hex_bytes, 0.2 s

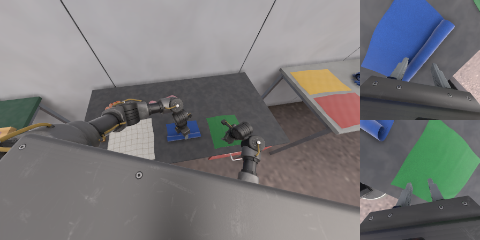R 302 749 308, -5 97 26, 58 -18 80, 40. L 25 767 330, 12 99 -6, 54 -12 -83, 59. Base. Head 12 60. Camera 1622, 0 87 50, 100 0 0

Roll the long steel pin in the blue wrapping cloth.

800800800800800800A257E684480A87C8866826C9800800800800800
